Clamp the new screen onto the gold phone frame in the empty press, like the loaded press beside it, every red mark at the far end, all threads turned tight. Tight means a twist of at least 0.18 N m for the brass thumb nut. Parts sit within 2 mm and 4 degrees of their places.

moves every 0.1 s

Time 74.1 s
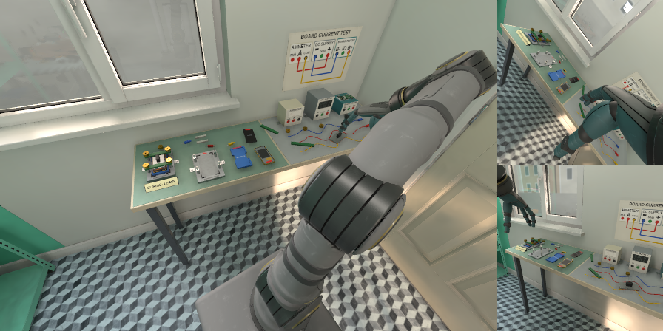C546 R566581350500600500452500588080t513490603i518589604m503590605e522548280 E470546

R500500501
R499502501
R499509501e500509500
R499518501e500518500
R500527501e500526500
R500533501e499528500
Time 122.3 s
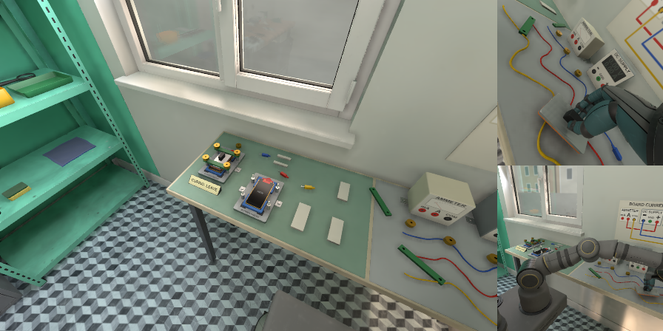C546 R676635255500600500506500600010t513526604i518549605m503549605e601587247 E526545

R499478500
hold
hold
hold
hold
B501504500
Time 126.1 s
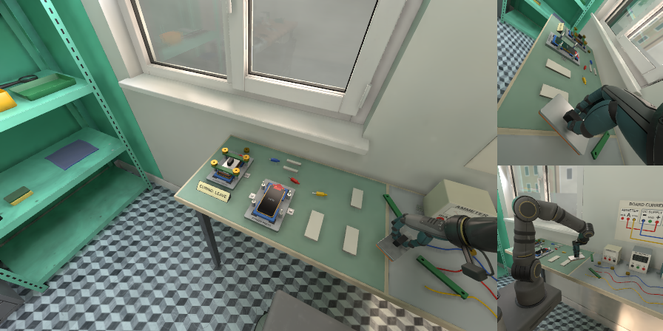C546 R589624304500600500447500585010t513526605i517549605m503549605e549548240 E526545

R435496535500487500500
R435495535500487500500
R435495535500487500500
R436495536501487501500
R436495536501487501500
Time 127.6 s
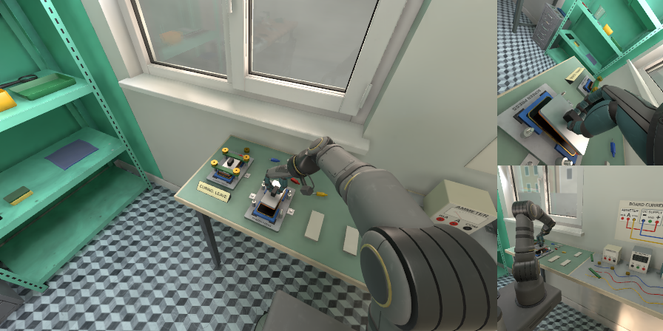C546 R515629346500600499411501546010t513526605i517549605m503549605e536553263 E526545

R496521503t499507498m500498499
hold
R502503500500500500500
hold
hold
hold
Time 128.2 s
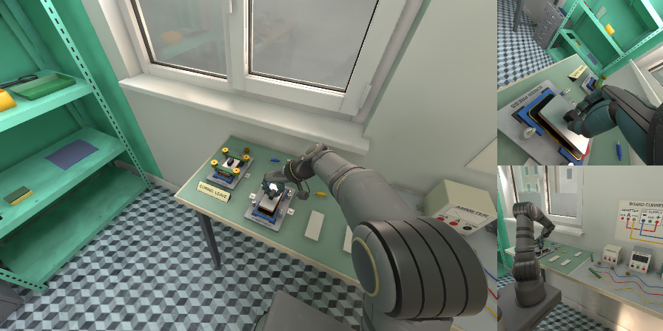C546 R514633347500600500411500546010t512526605i517549605m503549605e535555266 E526545

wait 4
R501501499500499500500
R501504499500497500500
R501506499
R501506500
hold
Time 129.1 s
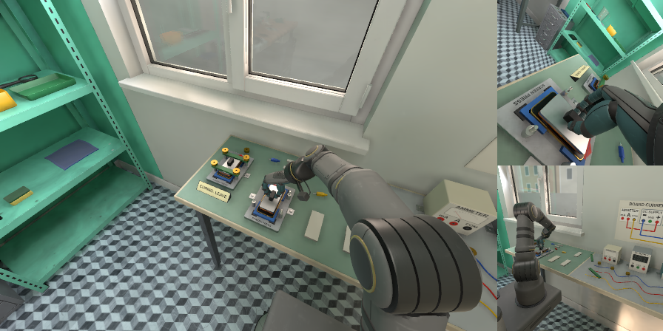C546 R515635346500600500410500544010t512526605i517549605m503549605e535555267 E526545

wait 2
Rt500505498i500497499
Rt500502500i500499500m500499500
Rt500499500i500501500m500501500
Rt500499500i500502500m500502500
Rt500498500i500502500m500502500
Rt500498500i500503500m500503500
Rt500495500i500507500m500507500
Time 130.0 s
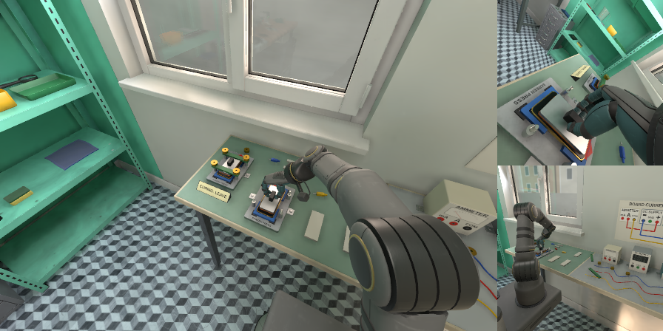C546 R515635346500600500410500544016t512524605i517552605m503552605e535555267 E526545

Rt500496500
hold
hold
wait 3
Rt500506500i500495500m500495500
hold
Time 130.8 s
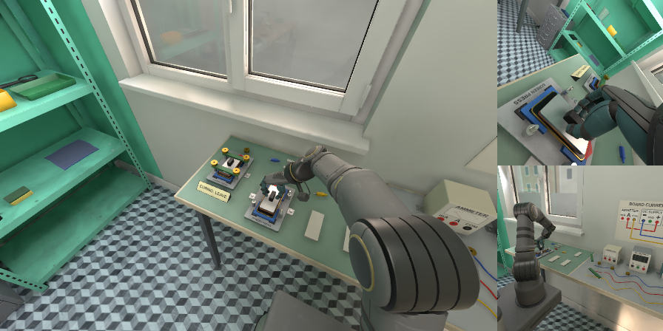C546 R515635346500600500410500544021t512522605i517556605m503556605e535555267 E526545

Rt500506500i500495500m500495500
Rt500505500i500495500m500495500
Rt500505500i500495500m500495500
Rt500505500i500495500m500495500
Rt501503499i500498499m500499499
R501500499t501507497i500496498m501499498
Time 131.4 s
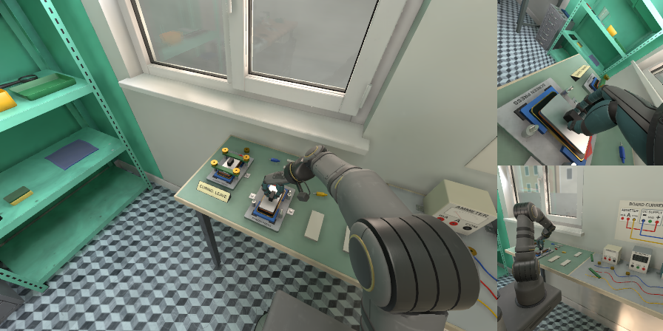C546 R514635347500600500410500544011t512527605i518550606m503550606e535555267 E526545

Rt501508497
R500500499t501509497i500495498m500497499
Rt500508498
hold
R500499500
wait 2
Rt500504499i500498499m500498499
Rt501500500i500499500m500499500
Rt500499500i500501500m500501500
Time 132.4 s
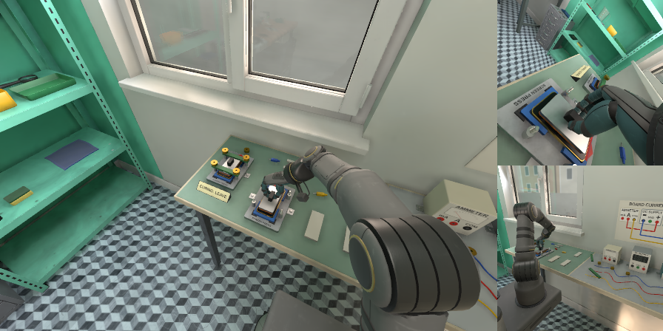C546 R514635346500600500410500544012t513526605i518551605m503551605e535555267 E526545

Rt500498500i500502500m500502500
Rt500498500i500503500m500503500
Rt500497500i500503500m500503500
Rt500495500i500505500m500506500
hold
Ri500503500
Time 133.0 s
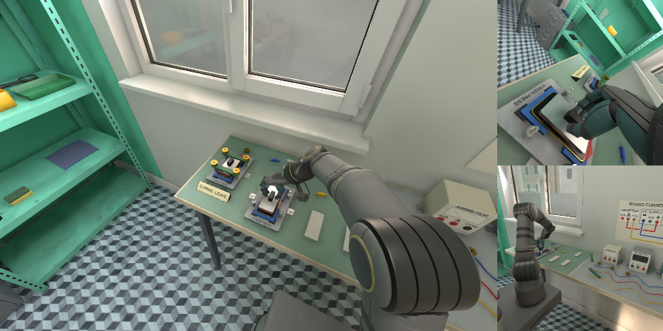C546 R514635346500600500410500544022t512522605i518556605m503557605e535555267 E526545

Ri500502500
Rm501500500
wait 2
R502485500t500498500i500502500m500503500
R507471500t500497500i500504500m500504500
R525466499500502500500i500503500
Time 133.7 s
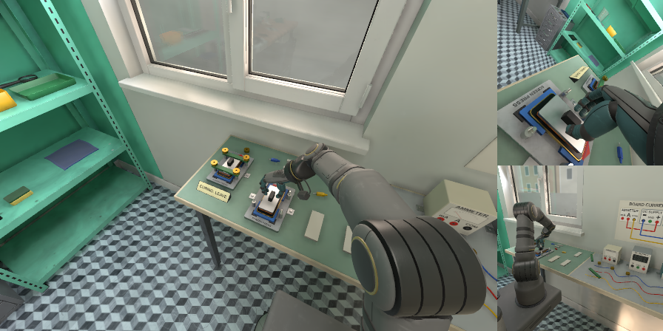C546 R515632346500600500410500544028t512519605i518560605m504560605e535555266 E526545

R546472499500505500500
R564484500500510500500
R573492500500514500500
R575499500500521500500
R575502499500527500500
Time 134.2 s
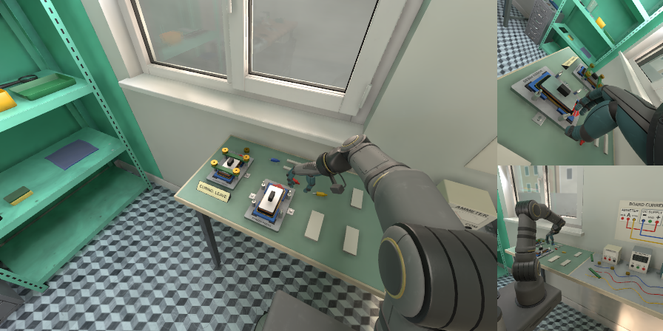C546 R538625346500600500417500556031t512518605i518561605m504562605e541553262 E526545

R575504499500534500500
R575506499500539500500
R575509500500545500500e505498495
R573510500500550500500e502499496
R570510499500554500500e499499498
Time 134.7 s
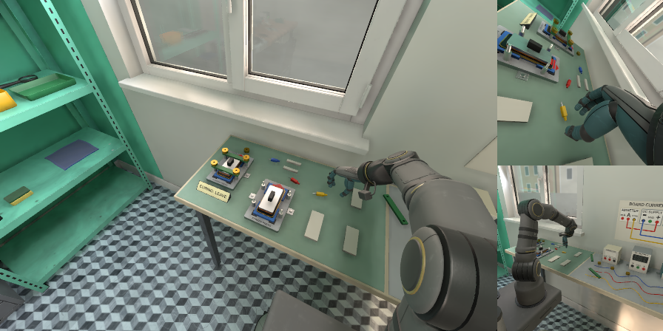C546 R569628345499600500461500592031t512518605i518561605m504562605e544552260 E526545

R566509499500556500500
R561509499500557499500
R557509500500557499500
R554509501500557499500
R551507501500556499500e466523540
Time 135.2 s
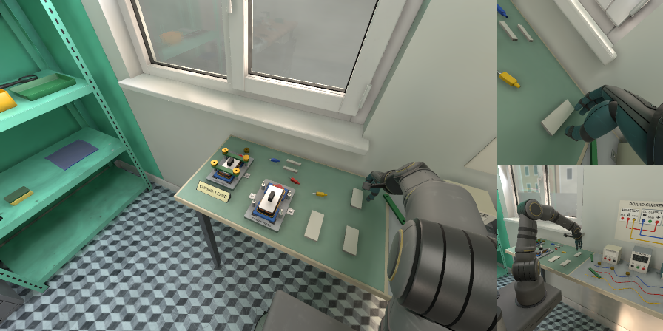C546 R594632344499600499539501592031t512518605i518561605m504562605e541553264 E526545

R548506501500556499500
R545505502500556498500
R543504502500556498500
R540505502500554498500
R532505501500545499500
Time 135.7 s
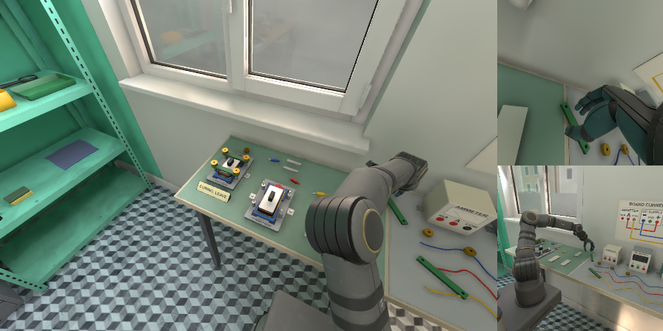C546 R613634344499600500593501536031t512518605i518561605m504562605e529572286 E526545

R524504501500534499500
R514503500500521499500
hold
hold
hold
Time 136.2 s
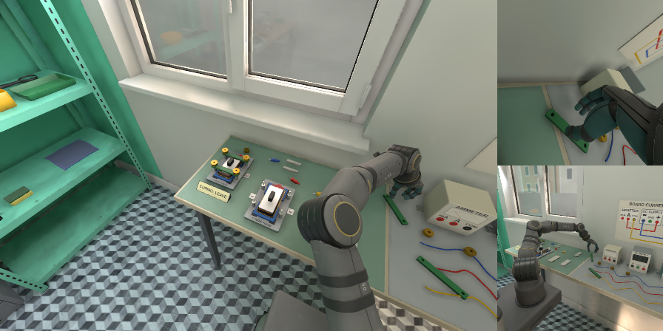C546 R619635344500600500600500505031t512518605i518561605m504562605e530582293 E526545

hold
R500511499
R500522499
R500529499
R500527500
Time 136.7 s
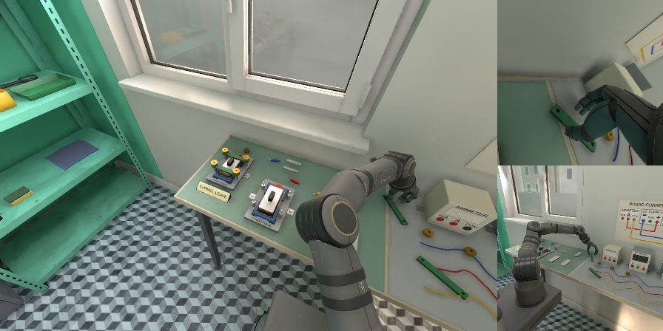C546 R619642344500600500600500505031t512518605i518561605m504562605e530584294 E526545

R500517500
R500509499
hold
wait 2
Rt501504500i500498500m500497500
Rt501506500i500496500m500495500
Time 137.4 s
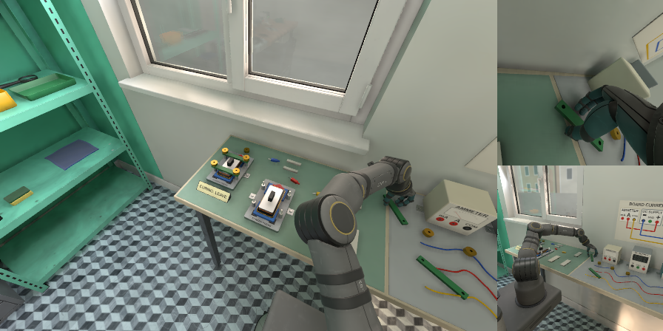C546 R619645344500600500600500505030t512518605i518561605m504561605e530585295 E526545

Ri500496500m500495500
Rt500505500i500496500m500495500
Rt500504500i500496500m500495500
Rt500504500i500496500m500495500
Rt500504500i500496500m500495500
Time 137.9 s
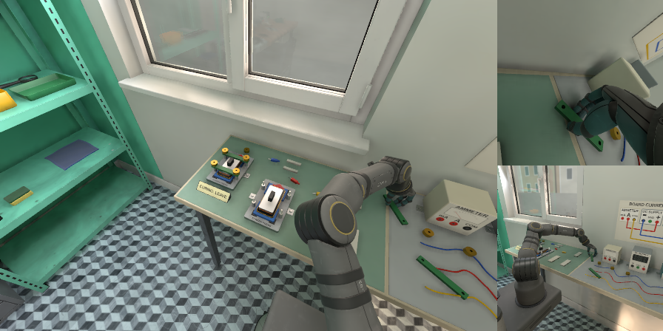C546 R619645344500600500600500505016t513525605i518555605m504554606e530585295 E526545

Rt499500500i500496500m500500499
Rt500501499i500499500m500499499
Rt500507498i500498499m500498499
Rt501512496i499496498m500496499
Rt501514496i499493498m500495499
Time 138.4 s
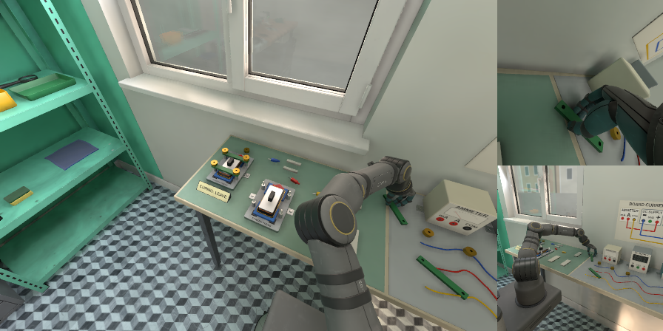C546 R619645344500600500600500505014t513526604i518553605m504553605e530585295 E526545

R501498500
R501490500m500494498e499499499
R498480500e498495497
R484470502500495501500e488487490
R467466503500491501500
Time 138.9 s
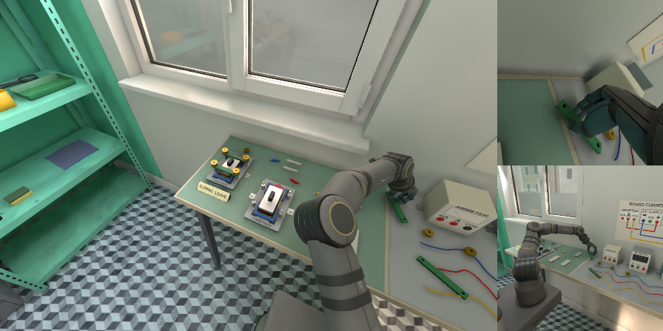C546 R618640344500600500600500506013t513527604i517553605m503553606e529584294 E526545

R449470505500485500500
R438477507500482500500
R432484508500480500500
R430487507500480500500
R430488507500480501500
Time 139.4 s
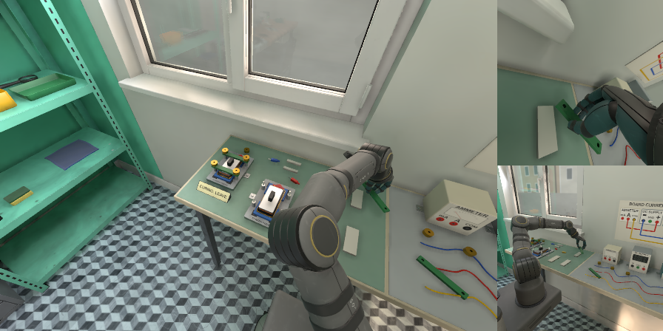C546 R593631347500600500595499530013t513527604i517553605m503553606e514574281 E526545

R430488507500480501500e472488464
R430488508499479501500
R430488508499479500500
R430489508499479500500
R430492507500480500500
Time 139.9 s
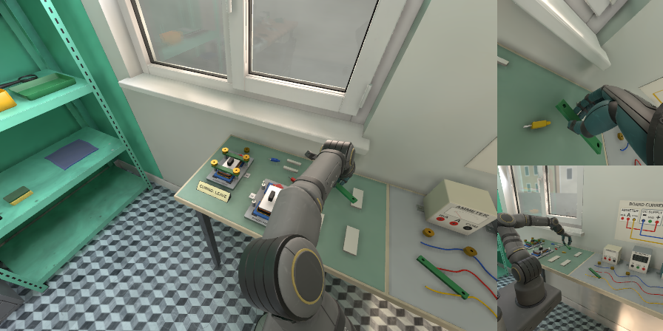C546 R564625351501600500582500557013t513527604i517553605m503553606e504570267 E526545

R429495507500480501500
R429497508500479501500
R429498508500479501500
R429499508500479500500e491501484
R430501508500480500500e491503487
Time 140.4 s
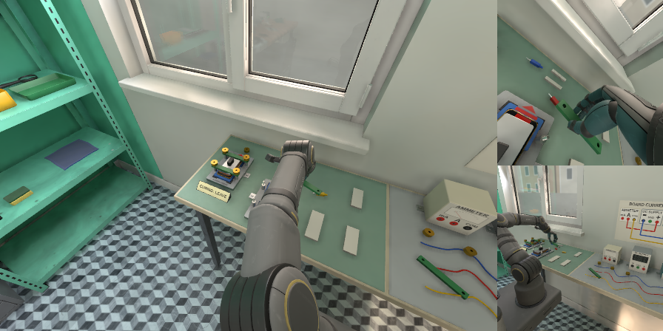C546 R534624355500600500562500578013t513527604i517553605m503553606e499568258 E526545

R435505507500481500500t500511497e492504491
R451512505500485501500e494504496
R470517503500491501500
R487515501
hold
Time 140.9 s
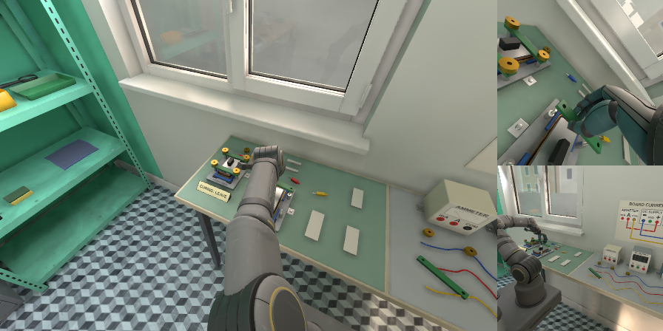C546 R515629357500600500546500589013t513527604i517553605m503553606e497570256 E526545

R500503500
hold
hold
hold
R502500501500497500500
R502500501500495500500
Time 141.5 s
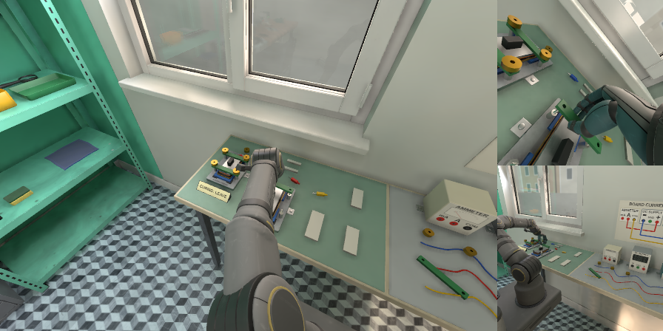C546 R515630357500600500546500589013t513527604i517553605m503553606e497570256 E526545

R502502501
R501503500
R501506500
R501507500
R501506500
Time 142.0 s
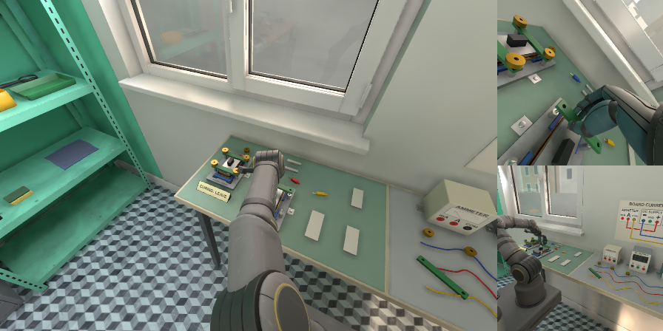C546 R515632357500600500542500591013t513527604i517553605m503553606e497569256 E526545

hold
hold
hold
R501503500
R501506500
R501509500
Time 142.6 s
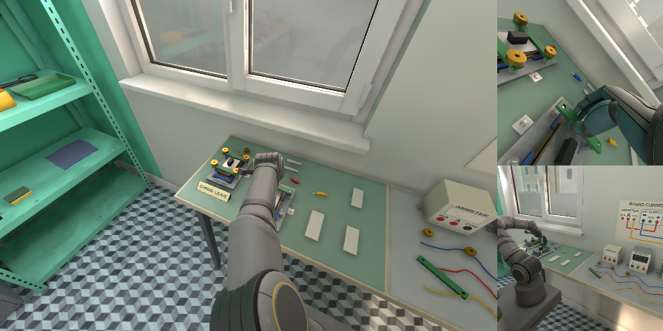C546 R515633357500600500542500591013t513527604i517553605m503553606e497570256 E526545

R501508500
hold
R501502500
hold
hold
hold
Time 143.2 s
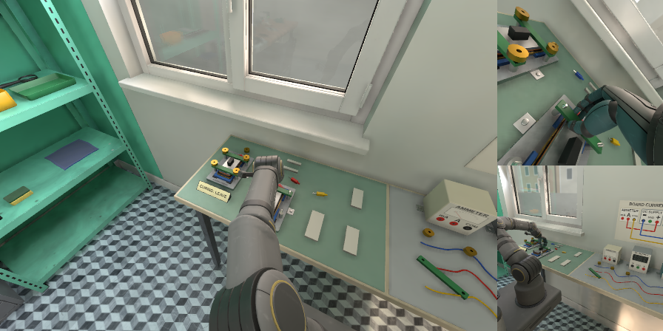C546 R515636357500600500542500591013t513527604i517553605m503553606e497570257 E526545

Rt499506499i500496499m500497499
Rt500501500i500499500m500499500
Rt500499500i500501500m500501500
Rt500499500i500502500m500502500
Rt500498500i500503500m500503500
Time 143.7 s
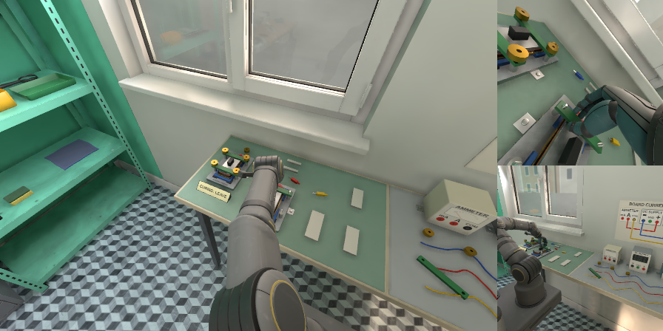C546 R515636357500600500542500591017t513525605i517554605m503554606e497570257 E526545

Rt500498500i500503500m500503500
Rt500496500i500503500m500504500
hold
Rm500501500
hold
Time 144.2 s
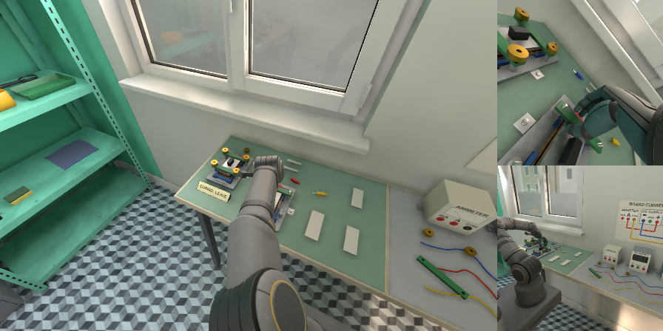C546 R515636357500600500542500591024t512521605i517558605m503558606e497570257 E526545

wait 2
Re505495501
R502500500e514487502
Re522481504
Re526479505
Re527480506
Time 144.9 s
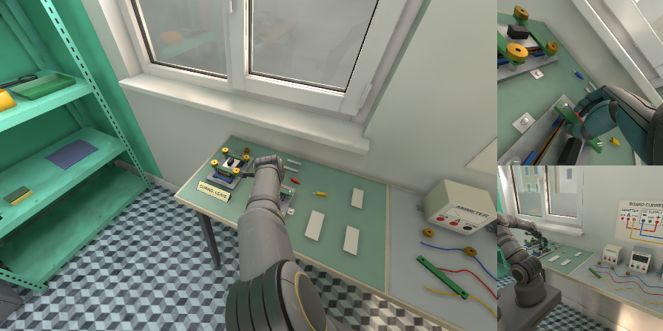C546 R515636357500600500542500591024t512521605i517558605m503558606e502565258 E526545

Re527482506
Re527484507
Re527486507
Re527488507
Re526490507
